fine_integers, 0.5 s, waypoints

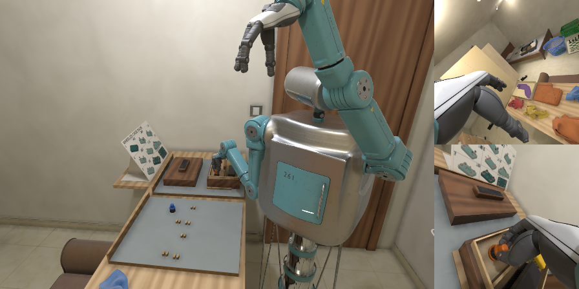R -85 -593 105, 1 -4 -100, -41 -91 3, 13, tips 15 31 124, 24 58 126, 6 60 125. L 441 8 778, 20 -1 -98, -98 0 -20, 96, tips 15 12 123, 21 -106 124, 4 -106 125. Base. Camera 925 332 847, -68 -62 -39, -67 74 -1
-8510,-59292,10503,30327,-6507,345,1292,1505,3086,12430,2373,5802,12596,582,5953,12455,44108,829,77792,-21166,21184,-2196,9600,1520,1197,12310,2118,-10566,12424,410,-10620,12529,0,0,0

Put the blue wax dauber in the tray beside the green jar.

-8542,-59282,10955,30322,-6514,349,3120,1499,2382,12421,2378,7041,12591,584,6892,12552,44103,850,77795,-21169,21180,-2195,9600,1520,1197,12310,2118,-10566,12424,410,-10620,12529,-2,3,-2
